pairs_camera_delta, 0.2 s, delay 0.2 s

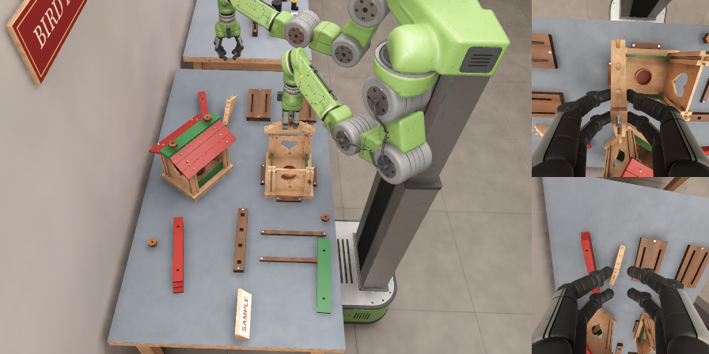R -142 -478 1669, -1 63 78, 99 -10 10, 19, tips 18 -18 147, 18 18 146, -18 18 146, -18 -18 146. L 83 -189 1497, -2 63 78, -1 78 -63, 14, tips 19 13 146, 18 -17 146, -18 -16 146, -18 14 146. Base. Camera 1254, 1 -62 -78

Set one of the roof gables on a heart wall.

R: position x=+0 y=+0 z=-1 rotation rx=+0.1 ry=+0.0 rz=+0.0 grip=+1 index index_x=+0 index_y=+0 index_z=+0 middle middle_x=+0 middle_y=+1 middle_z=+0 ring ring_x=+0 ring_y=-1 ring_z=+0 | L: position x=+4 y=+4 z=+12 rotation rx=-0.1 ry=+0.7 rz=+0.0 grip=-14 thumb thumb_x=+0 thumb_y=-18 thumb_z=-9 index index_x=+0 index_y=+25 index_z=-12 middle middle_x=+0 middle_y=+26 middle_z=-12 ring ring_x=+0 ring_y=-25 ring_z=-12 | base forward=+0 left=+0 turn_left=+0.0
